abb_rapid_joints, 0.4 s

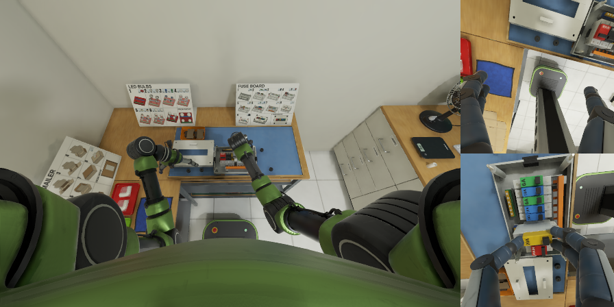R joints -25 9 82 -19 -54 -149, 554 -33 162, 1 0 -100, -100 -1 -1, 40, tips 0 -28 145, 12 29 146, -12 28 146. L joints 17 -9 124 43 -113 99, 394 247 294, 4 2 -100, 16 -99 -1, 126, tips 0 84 140, 12 -83 141, -12 -83 142. Torso joints 841. Base. Head 0 63. Camera 97 1 1027, 45 0 -89, 0 -100 0
T_ROB_R: MoveAbsJ [-25.1,9.1,81.6,-19.5,-54.1,-149.0], vmax, fine, tool0;
T_ROB_R: g_MoveTo 39.5;
T_ROB_R: Set_thumb [0.0,-28.2,144.9];
T_ROB_R: Set_index [11.5,28.5,146.3];
T_ROB_R: Set_middle [-11.5,28.3,146.4];
T_ROB_L: MoveAbsJ [17.5,-8.7,123.9,43.3,-112.5,99.2], vmax, fine, tool0;
T_ROB_L: g_MoveTo 126.1;
T_ROB_L: Set_thumb [0.0,84.1,140.2];
T_ROB_L: Set_index [11.5,-82.5,141.4];
T_ROB_L: Set_middle [-11.5,-82.8,141.6];
Set_torso [841.4];
Set_base [0.0,0.0,0.0];
Set_head [0.0,62.9];

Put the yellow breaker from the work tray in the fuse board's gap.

T_ROB_R: MoveAbsJ [-25.2,10.5,75.6,-21.3,-50.8,-147.3], vmax, fine, tool0;
T_ROB_R: g_MoveTo 24.6;
T_ROB_R: Set_thumb [0.0,-18.4,142.3];
T_ROB_R: Set_index [11.5,19.5,144.3];
T_ROB_R: Set_middle [-11.5,19.3,144.4];
T_ROB_L: Set_thumb [0.0,84.3,140.0];
T_ROB_L: Set_index [11.5,-82.8,141.2];
T_ROB_L: Set_middle [-11.5,-83.1,141.4];
Set_head [0.1,62.9];
